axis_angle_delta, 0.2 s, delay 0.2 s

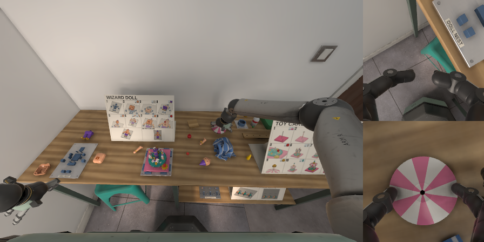R 708 -273 22, 44 -8 -90, -20 -98 0, 75, tips 0 -46 144, 23 82 143, 0 47 147, -23 83 143. L 275 598 72, 26 36 -89, 82 -58 1, 20, tips 0 20 129, 23 -103 129, 0 -18 130, -23 -103 129. Base. Head 0 46. Camera 133 2 677, 69 0 -72, 0 -100 0

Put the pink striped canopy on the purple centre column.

right position: -0.1 0.0 0.0; rotation: -0.76 0.62 0.20 0.4; gripper: 6.0; thumb: 0.0 2.8 -0.4; index: 0.0 -0.3 0.1; middle: 0.0 -4.5 -1.1; ring: 0.0 -0.5 0.2
left position: 0.0 0.0 0.0; gripper: 2.1; thumb: 0.0 0.1 0.0; index: 0.0 0.0 0.1; middle: 0.0 0.0 0.0; ring: 0.0 0.0 0.0
base: 0.0 0.0 0.0
